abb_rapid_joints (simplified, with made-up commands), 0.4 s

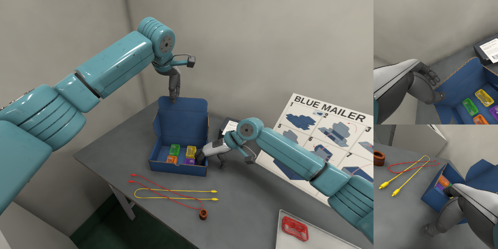R joints 64 30 -57 83 79 -68 -40, 541 -96 817, 1 -1 -100, 19 98 -1, 73, tips 15 3 124, 21 90 126, 4 92 125. L joints 101 6 -64 56 55 -86 38, 667 45 1050, -9 1 -100, -99 12 9, 29, tips 15 -25 124, 21 -69 125, 4 -69 125. Torso joints 245. Base. Head 0 38. Camera 176 -1 1312, 78 0 -62, 0 -100 0
T_ROB_R: MoveAbsJ [63.8,29.5,-57.2,83.1,79.5,-67.8,-40.2], v10, fine, tool0;
T_ROB_R: g_MoveTo 73.0;
T_ROB_R: Set_thumb [15.1,2.8,124.3];
T_ROB_R: Set_index [20.8,89.8,125.6];
T_ROB_R: Set_middle [4.3,91.7,125.2];
T_ROB_L: MoveAbsJ [100.8,5.8,-64.5,55.8,55.4,-86.1,37.5], v10, fine, tool0;
T_ROB_L: g_MoveTo 29.0;
T_ROB_L: Set_thumb [15.0,-24.7,124.5];
T_ROB_L: Set_index [21.1,-68.6,125.3];
T_ROB_L: Set_middle [4.1,-68.7,125.5];
Set_torso [245.5];
Set_base [0.0,0.0,0.0];
Set_head [0.0,38.5];

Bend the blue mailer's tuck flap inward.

T_ROB_R: MoveAbsJ [64.2,27.8,-59.4,80.3,77.6,-68.9,-39.6], v40, fine, tool0;
T_ROB_R: g_MoveTo 81.6;
T_ROB_R: Set_thumb [15.2,3.2,124.3];
T_ROB_R: Set_index [21.9,92.9,125.6];
T_ROB_R: Set_middle [1.3,105.7,127.2];
T_ROB_L: MoveAbsJ [101.0,5.4,-64.4,54.6,55.4,-85.7,36.9], v20, fine, tool0;
T_ROB_L: g_MoveTo 17.9;
T_ROB_L: Set_thumb [15.0,-30.7,124.5];
T_ROB_L: Set_index [21.1,-63.6,125.3];
T_ROB_L: Set_middle [4.1,-63.7,125.5];
Set_torso [244.4];
Set_base [-0.1,0.0,0.0];
